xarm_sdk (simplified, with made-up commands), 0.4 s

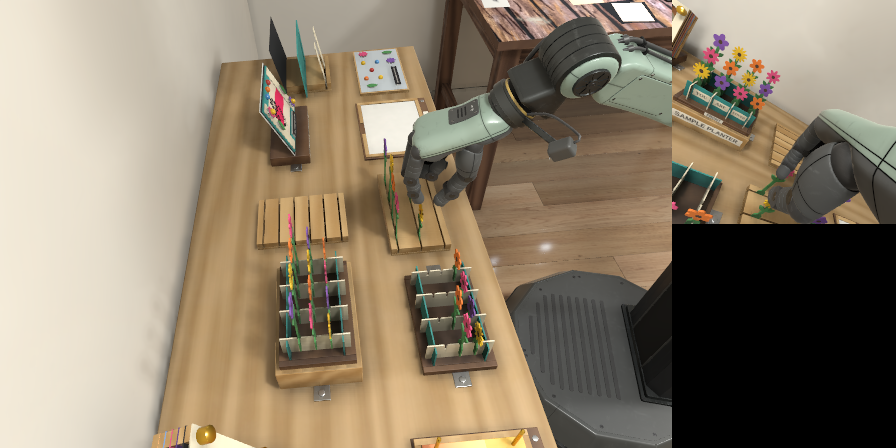R 525 193 148, 11 2 -99, 99 7 11, 3, tips 20 40 148, 21 72 150, 8 53 89, -13 48 80. Base. Camera 532 702 658, 18 -63 -75, -98 -21 -6
arm.set_servo_cartesian([524.6, 192.8, 147.5, 173.5, -0.4, 94.2])
arm.set_gripper_position(25)
arm.move_thumb(19.9, 40.1, 148.3)
arm.move_index(21.4, 72.4, 150.2)
arm.move_middle(8.2, 52.9, 88.9)
arm.move_ring(-13.2, 48.3, 79.6)
base.move(0.0, 0.0, 0.0)

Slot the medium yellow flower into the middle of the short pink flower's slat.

arm.set_servo_cartesian([534.9, 166.8, 121.5, 173.4, -0.4, 94.1])
arm.set_gripper_position(26)
arm.move_index(22.0, 72.4, 149.5)
arm.move_middle(8.1, 52.5, 89.4)
arm.move_ring(-13.3, 48.6, 79.1)
base.move(-0.1, 0.0, 0.0)
